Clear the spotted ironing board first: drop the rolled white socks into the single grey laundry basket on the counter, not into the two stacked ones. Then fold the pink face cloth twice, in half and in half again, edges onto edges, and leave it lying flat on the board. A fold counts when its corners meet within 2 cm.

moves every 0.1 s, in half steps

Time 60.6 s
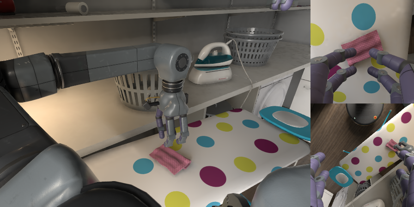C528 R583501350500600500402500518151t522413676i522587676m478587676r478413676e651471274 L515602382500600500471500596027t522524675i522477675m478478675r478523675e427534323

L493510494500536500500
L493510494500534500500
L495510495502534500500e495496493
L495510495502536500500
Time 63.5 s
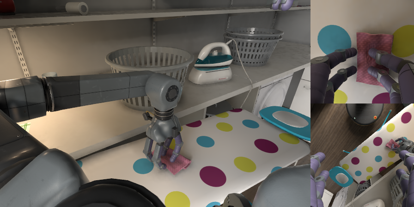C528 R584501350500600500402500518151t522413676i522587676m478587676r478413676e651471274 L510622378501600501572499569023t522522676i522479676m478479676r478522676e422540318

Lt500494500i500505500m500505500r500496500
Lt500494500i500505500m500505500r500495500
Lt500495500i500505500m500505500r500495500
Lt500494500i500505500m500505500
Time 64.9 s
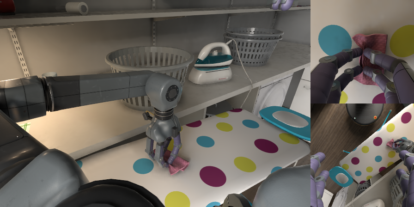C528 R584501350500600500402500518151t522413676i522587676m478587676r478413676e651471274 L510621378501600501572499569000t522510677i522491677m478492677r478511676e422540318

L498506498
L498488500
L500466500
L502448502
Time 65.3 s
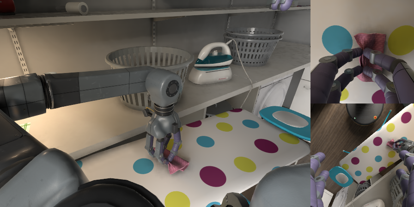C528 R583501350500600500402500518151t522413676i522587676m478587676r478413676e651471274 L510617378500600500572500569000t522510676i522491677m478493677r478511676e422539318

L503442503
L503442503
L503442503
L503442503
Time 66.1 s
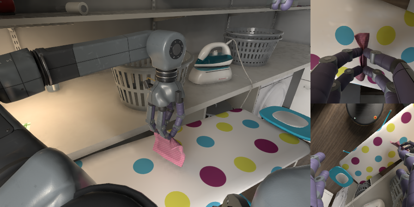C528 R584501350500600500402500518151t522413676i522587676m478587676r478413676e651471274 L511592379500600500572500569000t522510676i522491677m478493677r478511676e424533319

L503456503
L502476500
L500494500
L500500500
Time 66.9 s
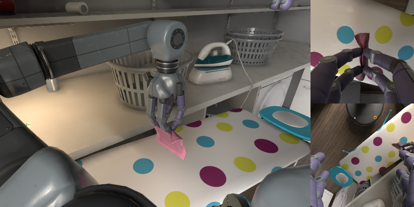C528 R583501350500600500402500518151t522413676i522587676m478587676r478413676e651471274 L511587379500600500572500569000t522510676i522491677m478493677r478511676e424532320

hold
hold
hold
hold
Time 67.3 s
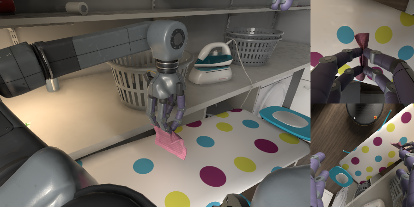C528 R583501350500600500402500518151t522413676i522587676m478587676r478413676e651471274 L511587379500600500572500569000t522510676i522491677m478493677r478511676e424532320

hold
hold
hold
hold
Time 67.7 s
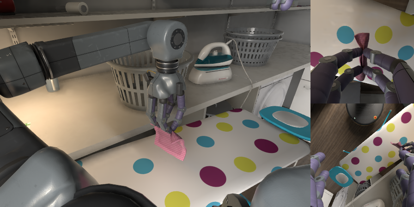C528 R583501350500600500402500518151t522413676i522587676m478587676r478413676e651471274 L511587379500600500572500569000t522510676i522491677m478493677r478511676e424532320

hold
hold
hold
hold
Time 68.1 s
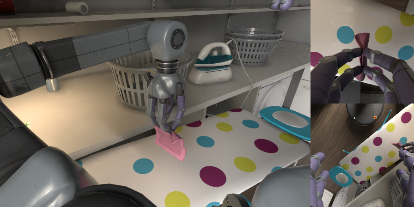C528 R583501350500600500402500518151t522413676i522587676m478587676r478413676e651471274 L511587379500600500572500569000t522510676i522491677m478493677r478511676e424532320

hold
hold
hold
hold
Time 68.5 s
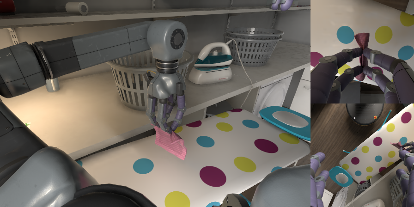C528 R583501350500600500402500518151t522413676i522587676m478587676r478413676e651471274 L511587379500600500572500569000t522510676i522491677m478493677r478511676e424532320

hold
hold
hold
hold
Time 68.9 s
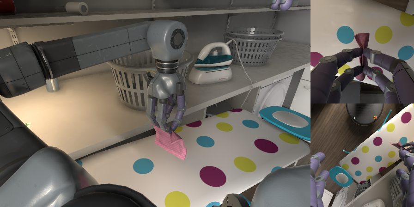C528 R583501350500600500402500518151t522413676i522587676m478587676r478413676e651471274 L511587379500600500572500569000t522510676i522491677m478493677r478511676e424532320

hold
hold
hold
hold
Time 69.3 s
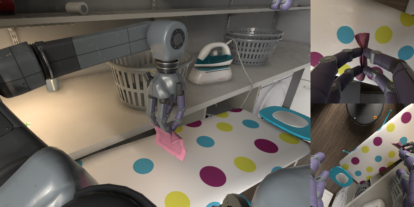C528 R583501350500600500402500518151t522413676i522587676m478587676r478413676e651471274 L511587379500600500572500569000t522510676i522491677m478493677r478511676e424532320

hold
hold
hold
hold
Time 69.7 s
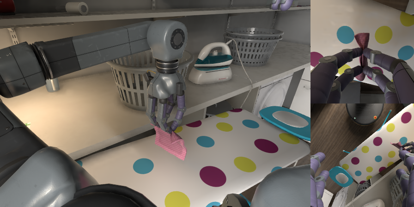C528 R583501350500600500402500518151t522413676i522587676m478587676r478413676e651471274 L511587379500600500572500569000t522510676i522491677m478493677r478511676e424532320

L492522492506500493500
L483544484511500488500
L475550476513500487500
L470546471511500488500
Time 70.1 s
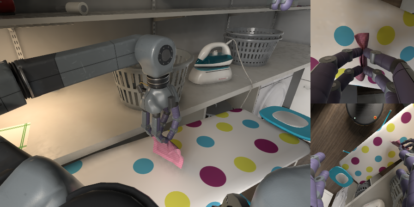C528 R583501350500600500402500518151t522413676i522587676m478587676r478413676e651471274 L508595376508599508572489568000t522510676i522492677m478493677r478511676e418537311

L466544468508500492500
L467540466
L468536468498500502500
L468532470495500505500
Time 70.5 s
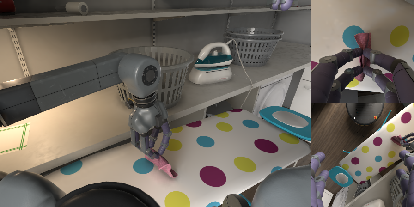C528 R584501350500600500402500518151t522413676i522587676m478587676r478413676e651471274 L500604369510599509572487568000t522510676i522492677m478493677r478511676e412544297

L469530473492500510500
L473528474487500513500
L478526479482500518500
L485522486478500524500
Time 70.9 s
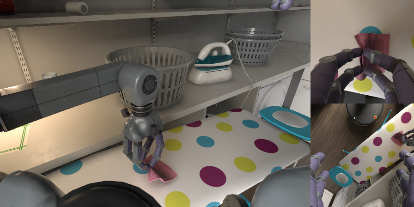C528 R583501350500600500402500518151t522413676i522587676m478587676r478413676e651471274 L494610363498600498573502569000t522510676i522491677m478493677r478511676e412545297

L495520495476500525500
L504520501475500527500e537474584
L510518508475500527500e549470593
L515516516476500525500e557474593
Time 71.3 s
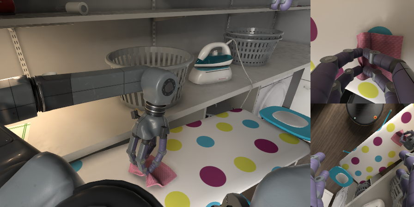C528 R583501350500600500402500518151t522413676i522587676m478587676r478413676e651471274 L494614363479596480569529566000t522508676i522494676m478493677r478511676e420540314

L520518519478500524500m500521489
L522518519481500520500
L520516519484500515500
L519514517489500512500
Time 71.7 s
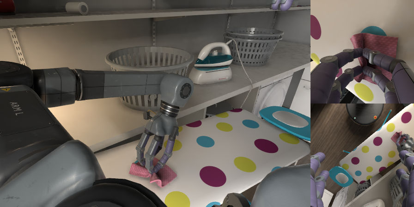C528 R584501350500600500402500518151t522413676i522587676m478587676r478413676e651471274 L498618367466588467564548560000t522508676i522494676m478493677r478511676e433537331

L510508508494500507500
hold
L500500500
L500500500
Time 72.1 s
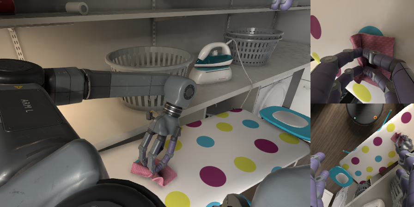C528 R583501350500600500402500518151t522413676i522587676m478587676r478413676e651471274 L499618368464587465563550560000t522508676i522494676m478493677r478511676e436537335

L502500500
L512504509497500503500
L522508519497500505500
L523508524497500503500
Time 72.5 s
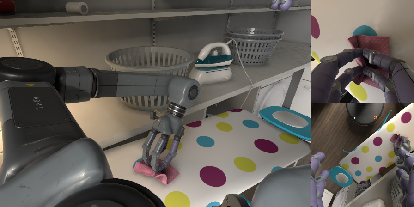C528 R583501350500600500402500518151t522413676i522587676m478587676r478413676e651471274 L502619371462585464561553559000t522508676i522494676m478493677r478511676e440537338

L518506518
L510504508
hold
hold
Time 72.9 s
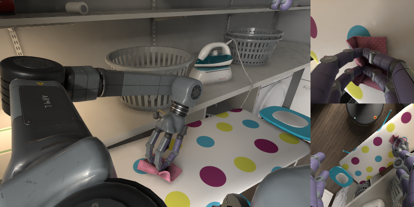C528 R583501350500600500402500518151t522413676i522587676m478587676r478413676e651471274 L504620372462585463561553558000t522508676i522494676m478493677r478511676e444538341

hold
L493494494508500494500
L485490486514500485500
L478486481519500480500
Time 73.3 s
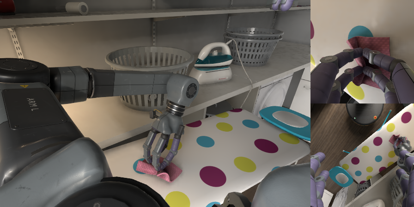C528 R584501351500600500402500518151t522413676i522587676m478587676r478413676e651471274 L502619371468590469565544562000t522508676i522494676m478493677r478511676e438537336

L475484476521500478500
L473488475524500477500
L473494474522500476500
L475498474522500476500
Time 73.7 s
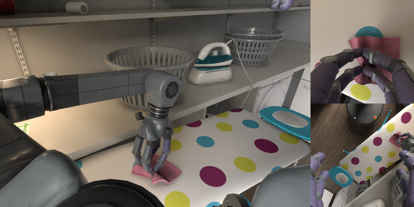C528 R583501350500600500402500518151t522413676i522587676m478587676r478413676e651471274 L498617366483597484571523567000t522508676i522494676m478493677r478511676e422540318

L475502476522500476500
L476508478519500480500
L482512482514500485500
L490518490508500492500
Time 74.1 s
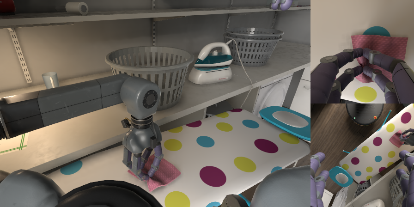C528 R583501350500600500402500518151t522413676i522587676m478587676r478413676e651471274 L493619362499600500573501569000t522508676i522494676m478493677r478511676e412545297

L497522495503500497500
L500516500
hold
hold
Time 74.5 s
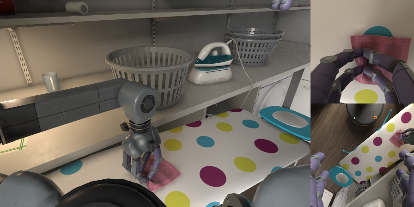C528 R584501350500600500402500518151t522413676i522587676m478587676r478413676e651471274 L493621362500600500573500569000t522508676i522494676m478494677r478511676e411546295

Li500518491m500520490r500481491
Lt500497497i500507495m500508494r500491495
Lt500515500i500486499m500487499r500511499
Lt500526501i500471500m500472500r500524500
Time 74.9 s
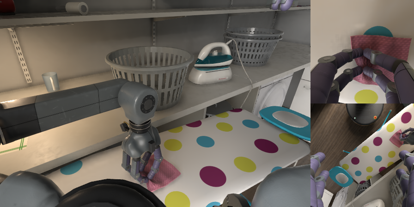C528 R583501350500600500402500518151t522413676i522587676m478587676r478413676e651471274 L493622362500600500573500569005t522514675i522490674m478490675r478513675e411546295

Lt500525501i500470501m500469501r500527501
Lt500519500i500477501m500471500r500521500
Lt500512500i500490500m500488500r500514500
Lt500508500i500497500m500498500r500509500
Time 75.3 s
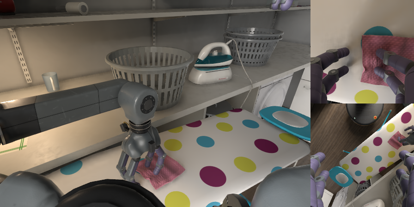C528 R583501350500600500402500518151t522413676i522587676m478587676r478413676e651471274 L493622362500600500573500569056t522539676i522463676m478460676r478539675e411546295

hold
Lt500496499i500506499m500505499r500495499
Lt500489499i500513498m500511498r500485498
Lt500484497i500519495m500517496r500478496
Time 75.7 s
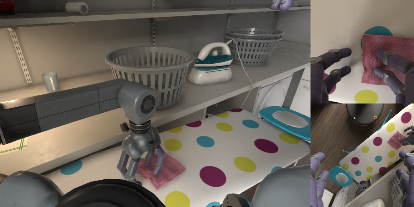C528 R583501350500600500402500518151t522413676i522587676m478587676r478413676e651471274 L493622362500600500573500569044t522534675i522471675m478468675r478533674e411546295

L500498500t500486497i500517495m500516496r500481496
Lt500492499i500509499m500509499r500490499
Lt500508502i500486504m500489503r500512503
Lt500513503i500481505m500484504r500517504
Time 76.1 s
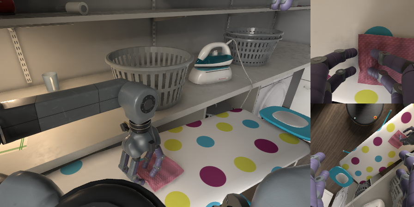C528 R583501350500600500402500518151t522413676i522587676m478587676r478413676e651471274 L493622362500600500573500569033t522528674i522476674m478474674r478525674e411546295

hold
L500498500
L500494500
L500478500
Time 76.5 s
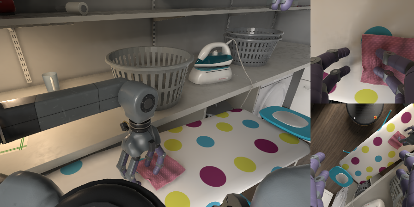C528 R583501350500600500402500518151t522413676i522587676m478587676r478413676e651471274 L493621362500600500573500569053t522536676i522464676m478464676r478536676e411546295

L502458500
L506444501
L513440507
L523438515
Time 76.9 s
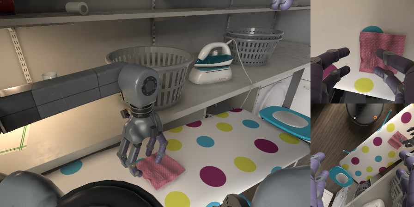C528 R583501350500600500402500518151t522413676i522587676m478587676r478413676e651471274 L494610362500600500573500569053t522536676i522464676m478464676r478536676e412545296

L534438522
L533448520
L526462514e514476530
L513478507e507486516
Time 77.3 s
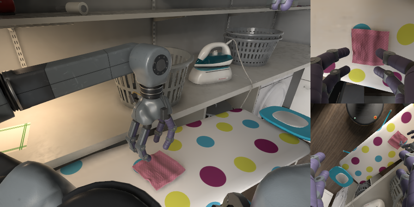C528 R584501350500600500402500518151t522413676i522587676m478587676r478413676e651471274 L501598367500600500573500569053t522537676i522464676m478464676r478536676e415540305

Le503496505
hold
hold
L505524505
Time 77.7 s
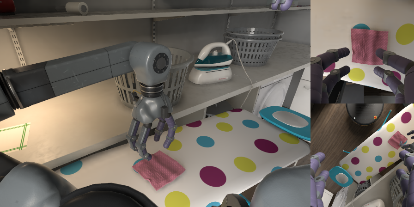C528 R583501350500600500402500518151t522413676i522587676m478587676r478413676e651471274 L501598367500600500573500569053t522537676i522464676m478464676r478536676e415540305

L510546508
L514560511
L513562513
L512558511
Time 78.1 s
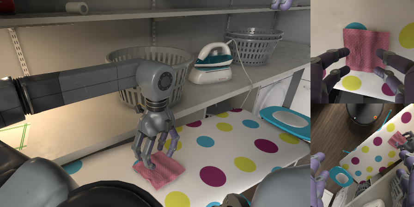C528 R583501350500600500402500518151t522413676i522587676m478587676r478413676e651471274 L504611369500600500573501569053t522537676i522464676m478464676r478536676e417541309

L508550508
L505538503
L502530500
L500526500
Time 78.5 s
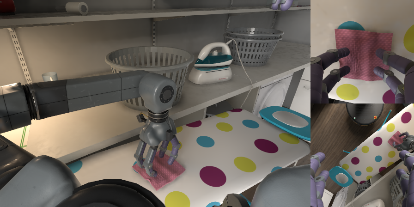C528 R583501350500600500402500518151t522413676i522587676m478587676r478413676e651471274 L505620370500600500573500569053t522537676i522464676m478464676r478536676e418542311

L500524500
L500514500
hold
hold
hold
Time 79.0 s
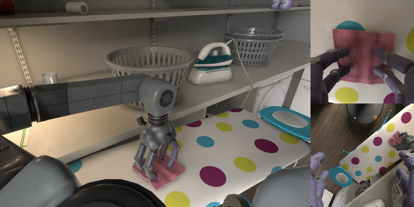C528 R583501350500600500402500518151t522413676i522587676m478587676r478413676e651471274 L505622370500600500573500569054t522536676i522464676m478463676r478536676e418542311

Lt500496500i500504500m500504500r500497500
Li500505500m500505500r500496500
Lt500496500i500505500
Lt500496500i500505500m500505500r500496500
Lt500496500i500505500m500505500r500496500
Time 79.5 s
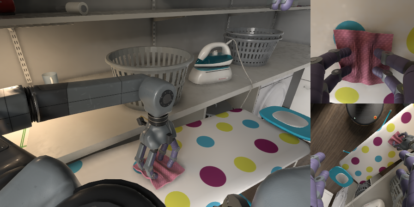C528 R583501350500600500402500518151t522413676i522587676m478587676r478413676e651471274 L505622370500600500573500569045t522532676i522468676m478468676r478533675e418542311

Lt500496500i500505500r500496500
Lt500496500i500505500m500504500r500496500
Lt500496500i500505500m500504500r500496500
Lt500496500i500505500m500504500r500496500
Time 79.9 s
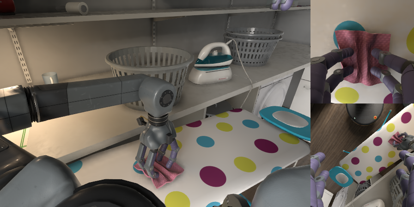C528 R583501350500600500402500518151t522413676i522587676m478587676r478413676e651471274 L505622370500600500573500569034t522527676i522473676m478472676r478528675e418542311

Lt500496500i500505500m500504500r500496500
Lt500496500i500505500m500504500r500496500
Lt500496500i500505500m500504500
Lt500496500i500505500m500504500r500496500
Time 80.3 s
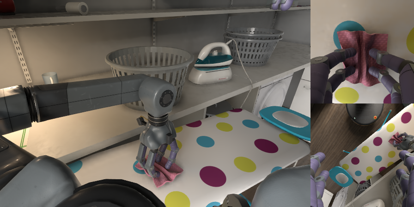C528 R583501350500600500402500518151t522413676i522587676m478587676r478413676e651471274 L505622370500600500573500569024t522522676i522479676m478476675r478524675e418542311

Lt500496500i500505500m500504500
Lt500496500i500505500m500504500r500496500
Lt500496500i500505500m500504500r500496500
Lt500496500i500505500
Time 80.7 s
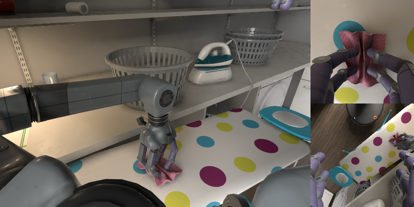C528 R583501350500600500402500518151t522413676i522587676m478587676r478413676e651471274 L505622370500600500573500569015t522518676i522484676m478480675r478520675e418542311

Lt500496500i500505500m500504500r500496500
Lt500496500i500505500r500496501
Lt500495500i500506500m500504501
Lt500495500m500504500r500496500
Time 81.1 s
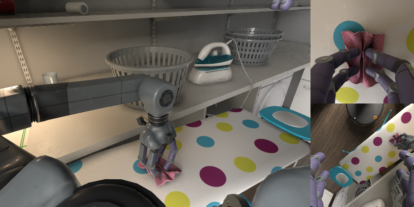C528 R583501350500600500402500518151t522413676i522587676m478587676r478413676e651471274 L505622370500600500573500569009t522514676i522487677m478484676r478517676e418542311

Lt500494500i500504499m500504500r500494500
Lt500496500i500502499m500506500r500494500
Lt500499499r500494500
Lm500506500r500493500
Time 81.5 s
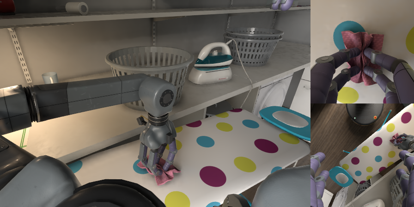C528 R584501350500600500402500518151t522413676i522587676m478587676r478413676e651471274 L505622370500600500573500569007t522513677i522486677m478487677r478513677e418542311

Lm500507499r500493499
Lm500507499r500495499
Lt500495498i500507497m500507497r500493496
Lt500492497i500512495m500511495r500488494
Lt500492497i500512495m500512494r500487494
Lm500511495
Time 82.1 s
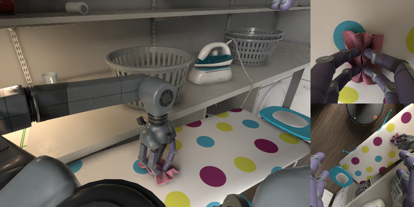C528 R584501350500600500402500518151t522413676i522587676m478587676r478413676e651471274 L505622370500600500573500569005t522512676i522488676m478489677r478512677e418542311

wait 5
Lt500495498i500509496m500509496r500490496
Lt500503499i500500498m500499498r500500498
Lt500511500i500489500m500488500r500511499
Lt500514500i500486500m500485500r500515499
Lt500513500i500485500m500484500r500516500
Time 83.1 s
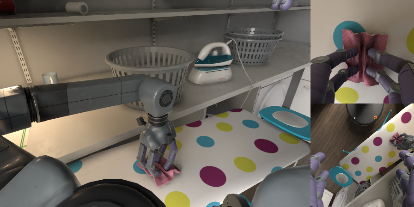C528 R583501350500600500402500518151t522413676i522587676m478587676r478413676e651471274 L505622370500600500573500569025t522523676i522479676m478479675r478521675e418543311

Lt500510500i500487500m500487500r500513500
Li500491500m500490500r500509500
Li500494501m500494501r500506501
Lt500499500i500502500m500502500r500498500
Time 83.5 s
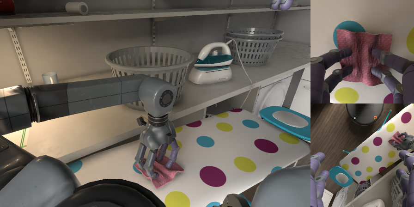C528 R583501350500600500402500518151t522413676i522587676m478587676r478413676e651471274 L505622370500600500573500569041t522530675i522470675m478469675r478531675e418542311

Lt500494499i500509499m500509499r500491499
Lt500493499i500511498m500511498r500489498
hold
Lt500495499i500507499m500506499r500494499
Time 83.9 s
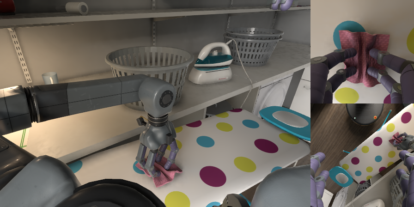C528 R583501350500600500402500518151t522413676i522587676m478587676r478413676e651471274 L505622370500600500573500569025t522524675i522480674m478479674r478521674e418543311

Li500503500
Lt500499501i500501501m500501501r500499501
Lt500500501i500499501m500499501r500501501
Lt500501501i500498501m500498501r500502501
Lt500507501i500491502m500491502r500509502
Lt500516501i500482502m500482502r500518502
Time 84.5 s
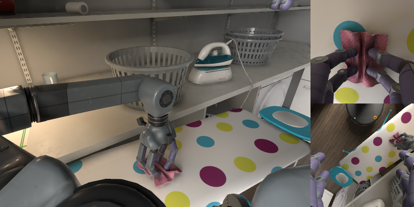C528 R583501350500600500402500518151t522413676i522587676m478587676r478413676e651471274 L505622370500600500573500569021t522521675i522481675m478480674r478520674e418543311

Lt500520501i500478501m500478501r500522501
Lt500517500i500480500m500480500r500519500
Lt500512500i500484500m500485500r500515500
Lt500508500i500488500m500489500r500511500
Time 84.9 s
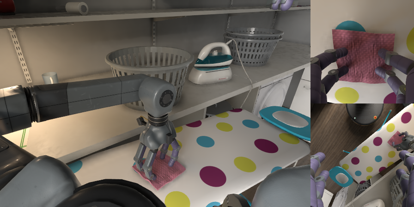C528 R583501350500600500402500518151t522413676i522587676m478587676r478413676e651471274 L505622370500600500573500569065t522543676i522459676m478458675r478541675e418542311

hold
Lt500499500i500501500m500500501r500499500
Lt500490499i500513499m500513499r500486499
Lt500480497i500528495m500527495r500471495
